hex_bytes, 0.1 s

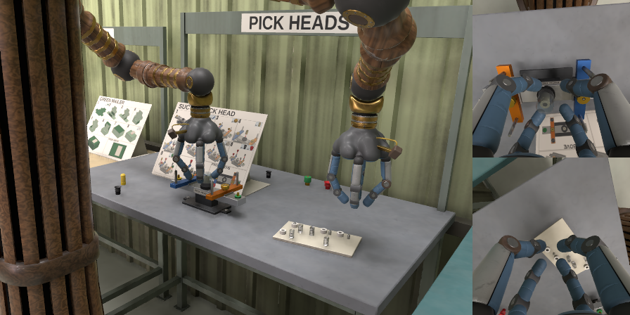R 306 368 1000, 0 100 0, -94 0 34, 32, tips 0 -26 179, 27 0 179, 0 26 179, -26 0 179. L -100 401 1269, 1 100 0, -100 1 -4, 57, tips 0 35 179, 35 0 179, -13 -42 180, -35 0 179. Base. Camera 507, 1 26 96, 100 -3 0

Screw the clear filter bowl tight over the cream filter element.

80A7FB801800800800D6180080080080080080080080080080080080080B7547FC800800800BE18008008008157F780D800800800800800800800800800
